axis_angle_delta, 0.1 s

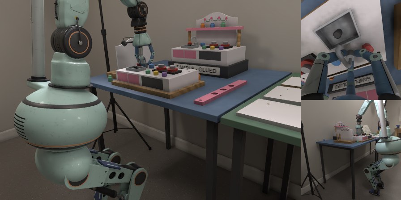R 331 2 858, 7 -1 -100, 82 56 5, 22, tips 0 -19 146, 14 8 146, -19 10 147. Base. Camera -453 -860 1060, 65 69 -32, 71 -70 -7

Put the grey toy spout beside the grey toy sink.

position: 0.0 -0.2 1.0; gripper: 2.4; thumb: 0.0 0.0 0.0; index: 0.2 0.2 0.0; middle: 0.0 0.0 0.0
